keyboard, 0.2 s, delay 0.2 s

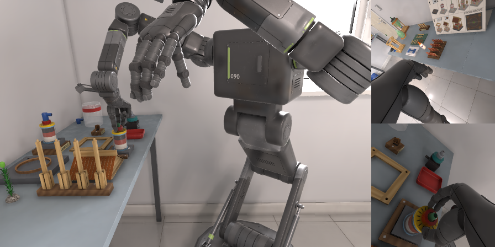R -282 300 912, 0 100 0, 9 0 100, 40, tips 15 19 124, 24 73 125, 6 74 125, -10 41 66, -21 39 60. L -40 68 418, 0 100 0, 66 0 75, 96, tips 15 12 123, 21 -106 124, 4 -106 125, -13 -107 122, -28 -104 102. Base. Camera 419, -1 31 95, 100 3 0

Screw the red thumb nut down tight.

R> r1 x14 thumb 0 3 0 index 0 -3 0 middle 0 -4 0
